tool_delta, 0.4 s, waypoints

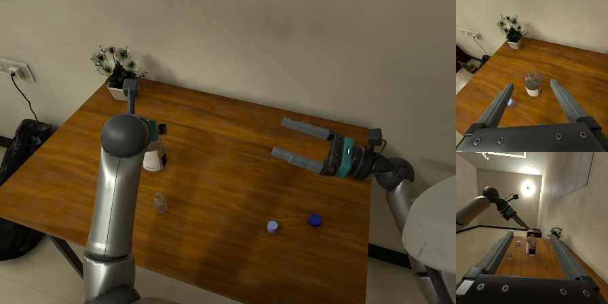R 120 473 473, -94 -12 32, 32 0 95, 80. L -184 512 533, -13 65 75, 99 1 16, 80. Camera 1458, 1 74 67, 100 -1 0

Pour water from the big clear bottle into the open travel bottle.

R463500496 L471501524500500500500
